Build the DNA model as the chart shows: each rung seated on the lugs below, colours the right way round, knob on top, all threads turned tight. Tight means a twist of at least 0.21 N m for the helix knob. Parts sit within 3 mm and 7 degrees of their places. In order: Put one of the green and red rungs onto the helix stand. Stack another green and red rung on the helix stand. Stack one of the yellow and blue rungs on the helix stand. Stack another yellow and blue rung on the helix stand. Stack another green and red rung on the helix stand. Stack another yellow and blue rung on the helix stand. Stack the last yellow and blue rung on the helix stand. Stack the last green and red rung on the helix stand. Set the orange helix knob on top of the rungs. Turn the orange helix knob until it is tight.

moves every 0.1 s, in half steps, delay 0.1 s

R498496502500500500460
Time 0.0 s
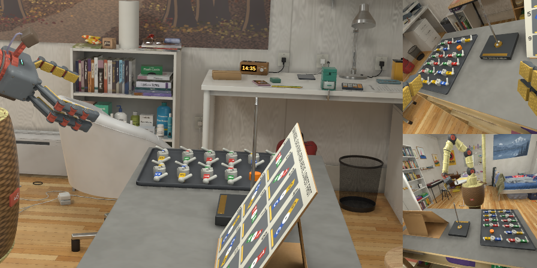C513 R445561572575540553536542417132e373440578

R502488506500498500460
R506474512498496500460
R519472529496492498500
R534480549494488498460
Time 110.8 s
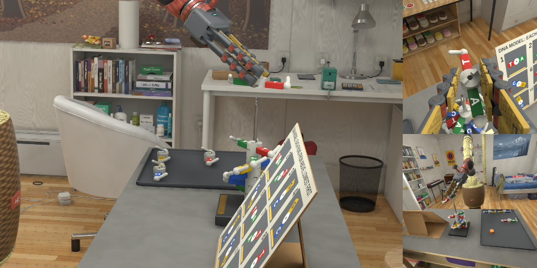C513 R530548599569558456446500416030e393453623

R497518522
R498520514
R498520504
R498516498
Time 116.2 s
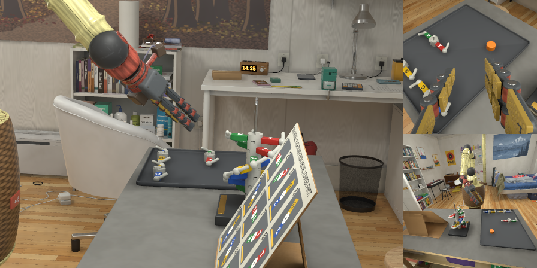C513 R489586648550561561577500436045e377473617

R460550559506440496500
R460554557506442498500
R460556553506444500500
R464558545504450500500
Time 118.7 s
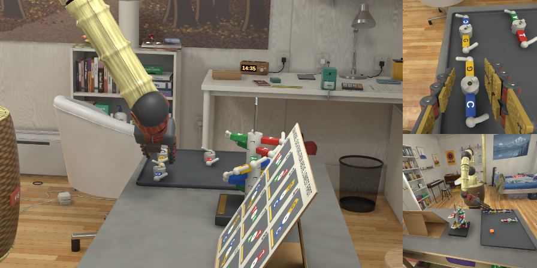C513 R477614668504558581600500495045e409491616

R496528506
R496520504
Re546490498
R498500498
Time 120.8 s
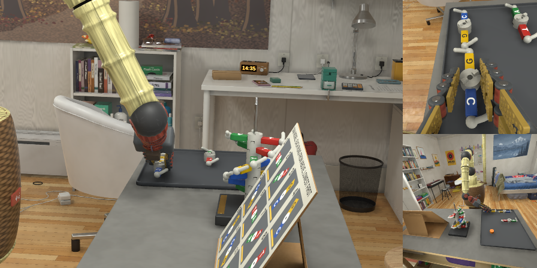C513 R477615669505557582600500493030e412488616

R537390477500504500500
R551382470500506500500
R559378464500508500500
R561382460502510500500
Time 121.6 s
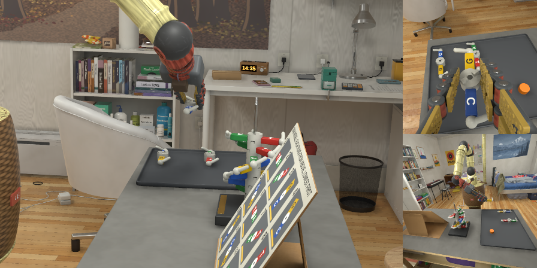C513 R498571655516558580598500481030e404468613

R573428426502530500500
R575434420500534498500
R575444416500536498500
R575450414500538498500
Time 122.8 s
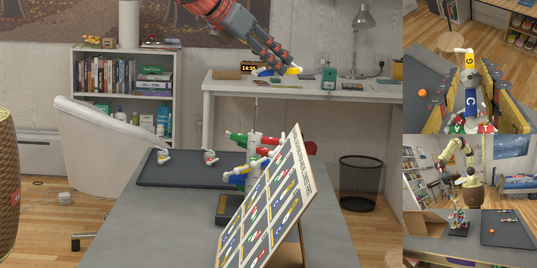C513 R541543603574557536544500410030e398457607

R481524477498534500500
R476522491498520500500
R482514497
R492504500500502500500
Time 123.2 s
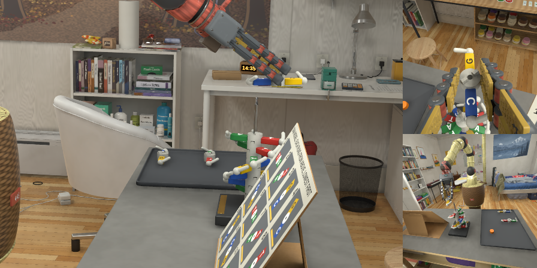C513 R537548598580557519523500403030e393458609

R498500500
hold
hold
hold
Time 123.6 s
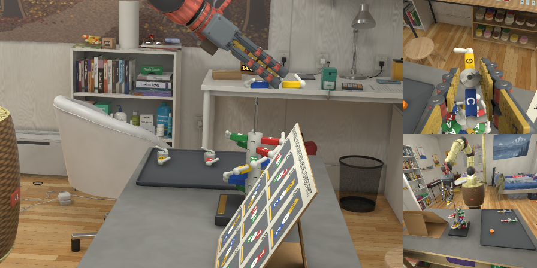C513 R537548598580558519523500403030e394458609

R494496502
R494496502
hold
hold
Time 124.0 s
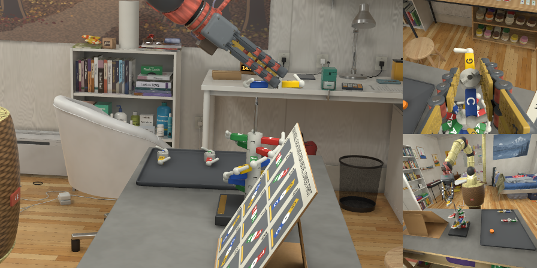C513 R537548599580558519523500403030e393458610

hold
R484500503
R472504509
R466506513500500500500
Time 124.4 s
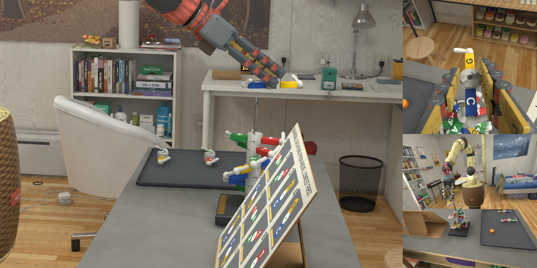C513 R535549599580558519523500403030e392458610

R468508513
R474514511
R484518505
R492516502
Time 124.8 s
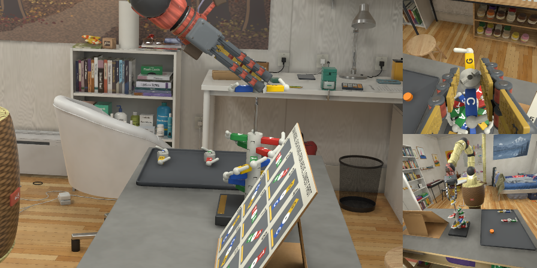C513 R529552602580558519523500403030e387459612

R496516500
R496512500
R496510500
R496512498
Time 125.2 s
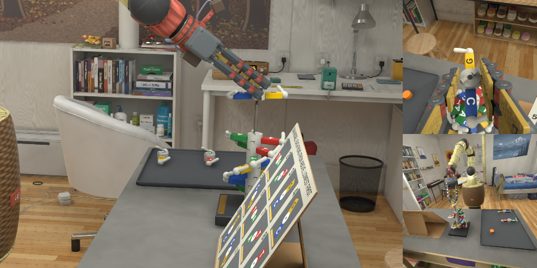C513 R529556602579558519523500403030e388461611

R498510498
hold
R498500500
hold
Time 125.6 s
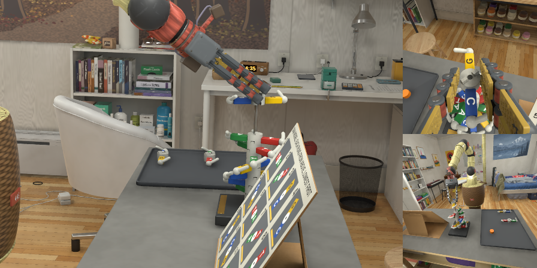C513 R529558602579558519523500403030e388462611

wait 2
R498500498
R498506498
R496514498
R498522500
R498524500500500500500
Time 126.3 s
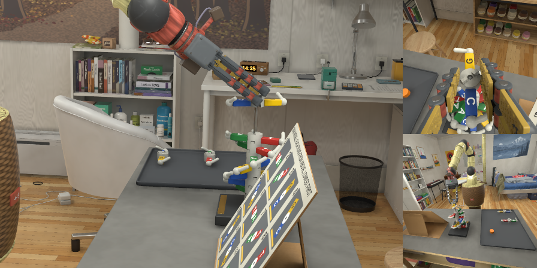C513 R529560602579558519523500403030e389463611

R498534500
R496546500
R498546500
R498536500
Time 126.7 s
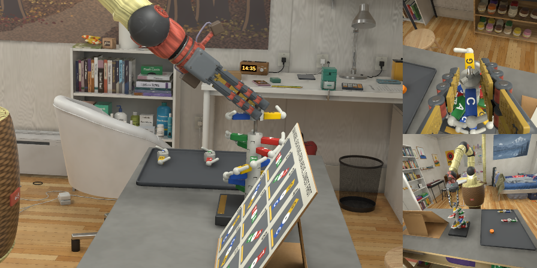C513 R529569602579558519523500403030e391470610

R496522500
R496516500500500500514
R496506500
hold
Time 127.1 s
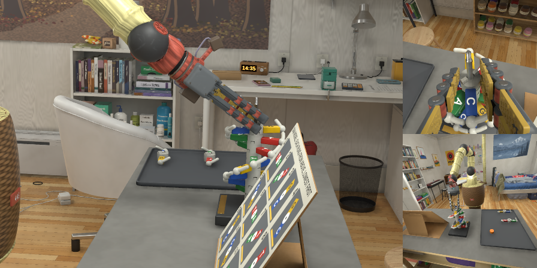C513 R529574602579558519523500403030e392473610

hold
hold
R498496500
hold
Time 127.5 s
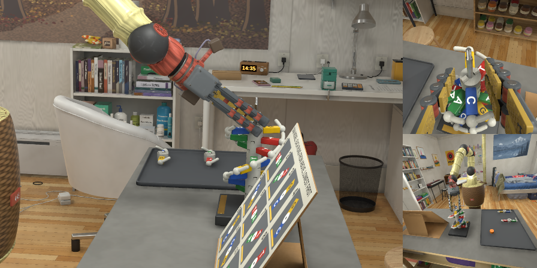C513 R529575602579558519523500403045e392473610

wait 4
R500498498
hold
hold
hold
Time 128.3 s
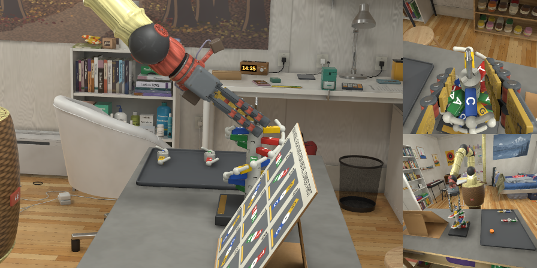C513 R529575602579558519523500403045e392473610

R482482495
R466466493
R452448490
R442442492500498500500
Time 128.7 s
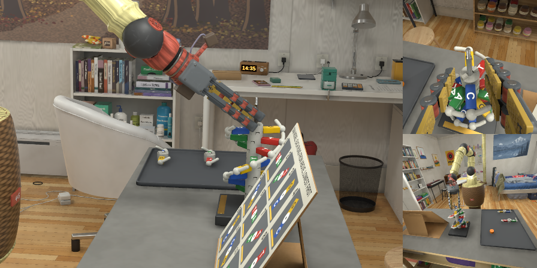C513 R525571601579558519523500403045e389471611

R442448506500490500500
R443462528500480502500
R442476554500470502500
R439486576500464502500
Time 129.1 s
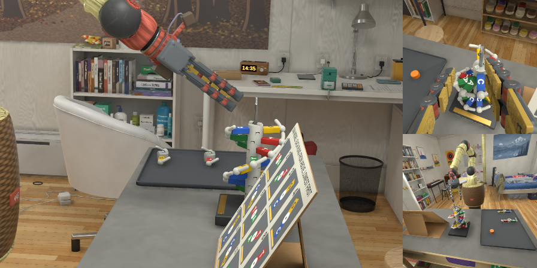C513 R512561606577558528535499406045e377461613

R441500592502460500500
R449510600502460500500
R454520605502460500500
R458524607502460502500
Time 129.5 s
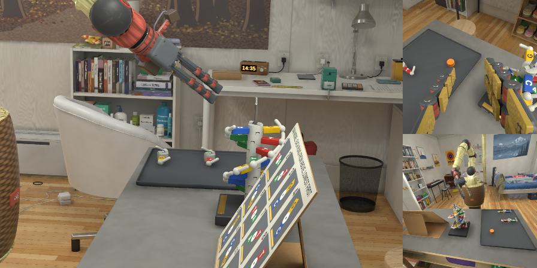C513 R502562624568558546556499417045e374460614

R460530605502462502500
R462532605502464500500
R460536605502464500500
R462536605502464500500
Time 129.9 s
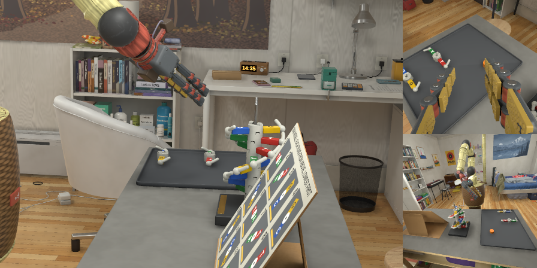C513 R494570649551558563578500437045e379463616

R464538605500464500500
R465542603500464500500
R463544601502466500500
R465548599502466500500e559528522
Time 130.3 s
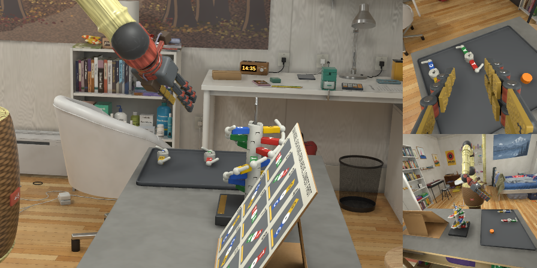C513 R487580671534558574591500459045e388467620

R465552597502466500500e565534528
R467558595502468500500e569538532
R467568589502470500500e573542536
R469570583502472498500e571546538
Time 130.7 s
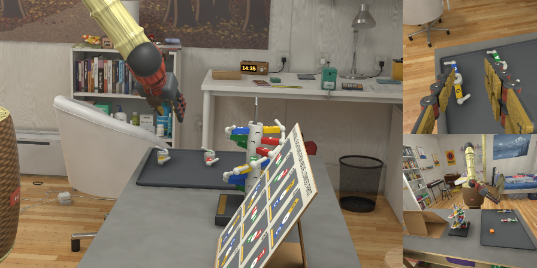C513 R481593692515558580598500481045e401474627

R474570567502478498500
R478564549502484500500
R487548528502490500500
R492536512
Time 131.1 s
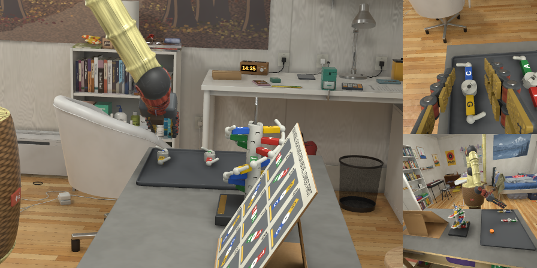C513 R477605703505558582600501493045e410482632

R494518502
R496504500
hold
hold
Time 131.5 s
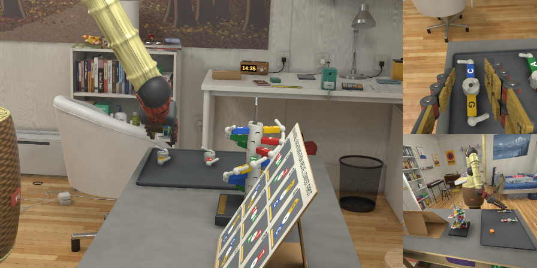C513 R477609704505557582600500494045e412486633

R498514502
R498530508
R498540508
R500538508
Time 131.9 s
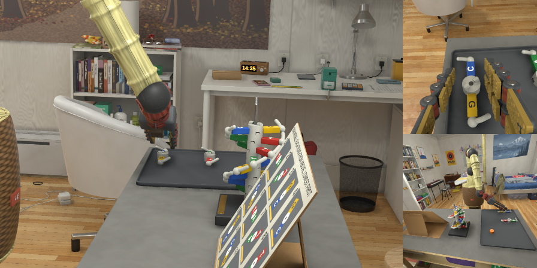C513 R477615706505557582600500494045e415490635

R498532504
R498520502
R498508500
hold
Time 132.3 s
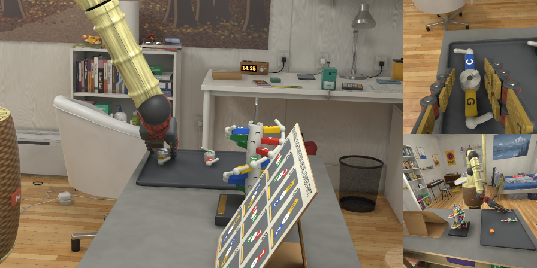C513 R477621706505557582600500494045e417494636

hold
R498496498498500500460
R498496498500500500460
R498496500500500498460
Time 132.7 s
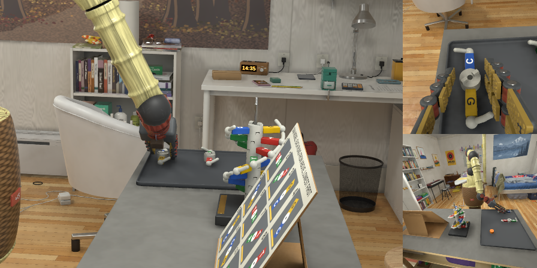C513 R477621707505557582600500494045e417494636

hold
R498496498500500500460
R498496498500500500462
R498496498
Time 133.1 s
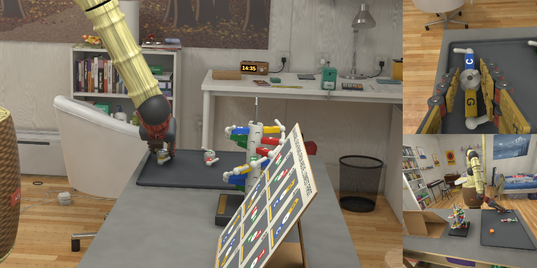C513 R477621707505558582600500494031e417494636

hold
hold
hold
hold
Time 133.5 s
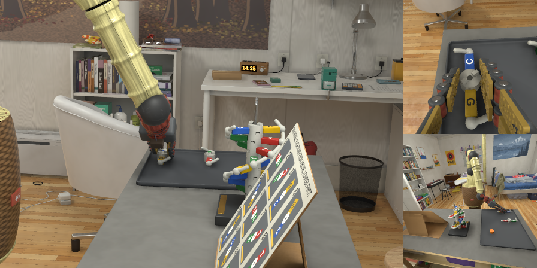C513 R477621707505558582600500494030e417494636

hold
R498474498
R500450496
R506428490
R513418482e482458485
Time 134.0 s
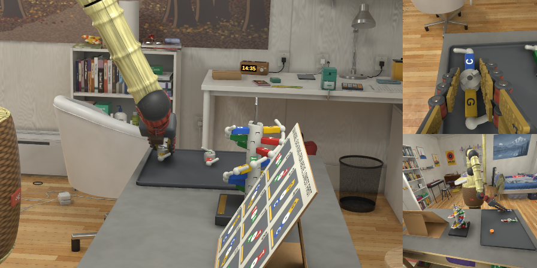C513 R477614706506558582600499493030e414488635

R529408465
R546400450
R556396438
R560398434502502502500
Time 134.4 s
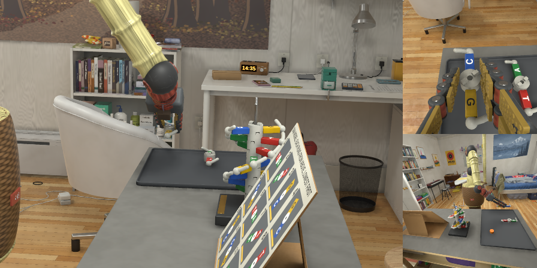C513 R483598700506558581600499493030e411480631

R562402428500504502500
R563410422500508500500
R567416418500512500500
R569422414500516500500
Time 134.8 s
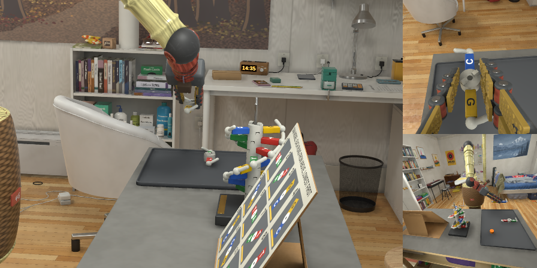C513 R498576683509558581599500489030e410469622

R573428412500518500500e509488468
R573436410500520498500e511494468
R571442408500522498500e511498470
R571440406500524498500
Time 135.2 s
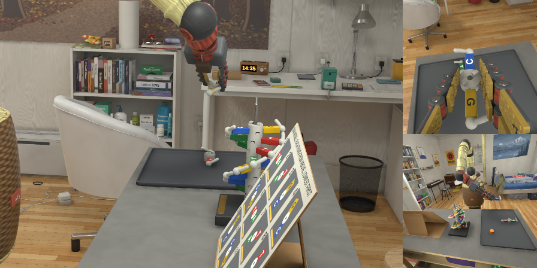C513 R514562664520557579597500476030e411466615

R571444406500526500500
R571446406500526500500
R569452404498526500500
R565452400498526498500
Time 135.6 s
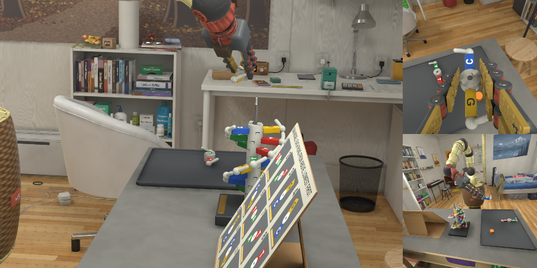C513 R527552647532558575592500461030e413465610

R560456394500526498500
R550462392500526498500
R534472395500522498500
R513486402500518500500
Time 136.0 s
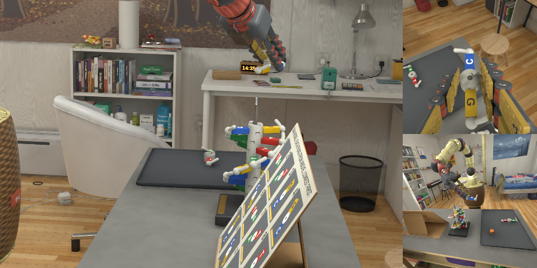C513 R541543622546558567582500443030e415464602

R491502410500514500500
R477512419498512500500
R472518445
R475518471498504500500
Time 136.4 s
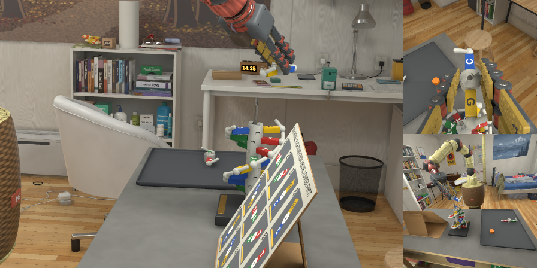C513 R540544603553558562576500436030e412464596

R484512491
R494504500500500500500
R498498502
hold
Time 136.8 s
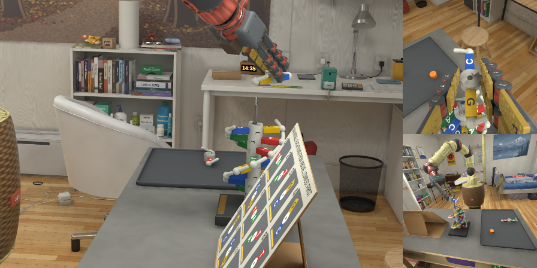C513 R537546601553558562576500435030e412464596

R494496500
R484502499
R472510499
R468516499
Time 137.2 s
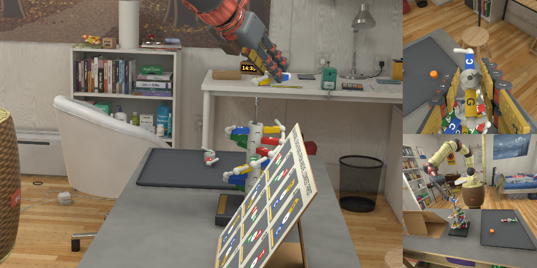C513 R536547601553558562576500435030e410463596

R468518501
R478518501
R486520500
R494518500
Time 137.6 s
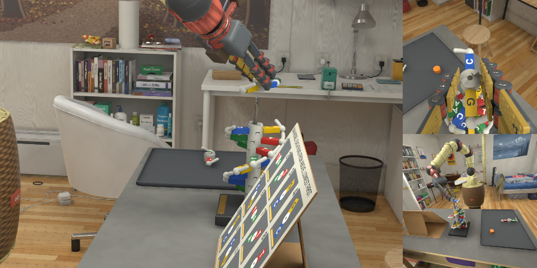C513 R530552601553558562576499435030e408464596

R496516500
R496512502
R496510502
R498510502
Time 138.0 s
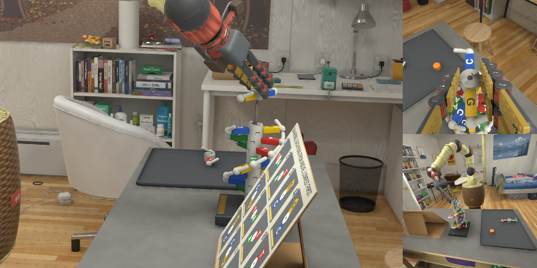C513 R530556601553558562576500435030e409465596

R498510500
hold
hold
hold
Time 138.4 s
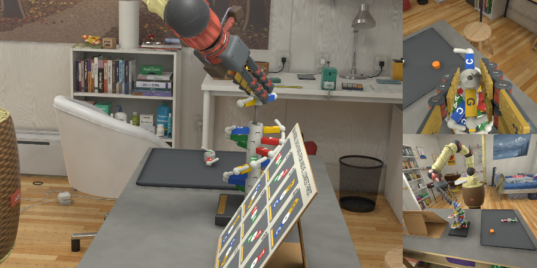C513 R530558600553558562576500435030e410466595

hold
hold
R498498504
Re500516504
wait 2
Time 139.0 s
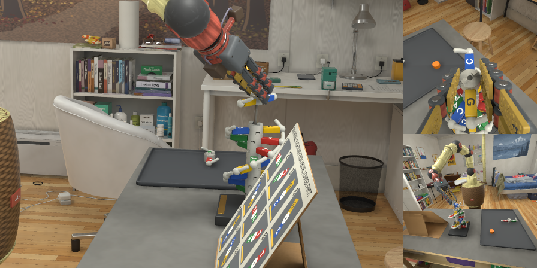C513 R530558601553558562576500435030e409466595

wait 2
R496498500
R496506500
R496512500
R498522502
